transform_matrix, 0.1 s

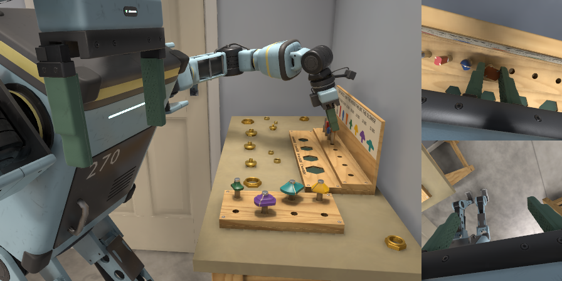R 349 -275 301, 1 -1 -100, 0 -100 1, 110. L 516 509 89, 30 8 -95, 26 -97 -1, 23. Base. Camera 547 -522 396, -37 87 -33, 92 38 -4
right matrix: 1.000 0.001 0.006 0.349 0.001 -1.000 -0.005 -0.275 0.006 0.005 -1.000 0.301; gripper: 0.110
left matrix: 0.920 0.257 0.295 0.516 0.243 -0.966 0.084 0.509 0.307 -0.005 -0.952 0.089; gripper: 0.023
base: 0.000 0.000 0.000

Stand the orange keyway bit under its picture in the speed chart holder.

right matrix: 1.000 0.001 0.007 0.349 0.001 -1.000 -0.005 -0.275 0.007 0.005 -1.000 0.301
left matrix: 0.920 0.257 0.295 0.515 0.243 -0.966 0.084 0.509 0.306 -0.005 -0.952 0.083; gripper: 0.000
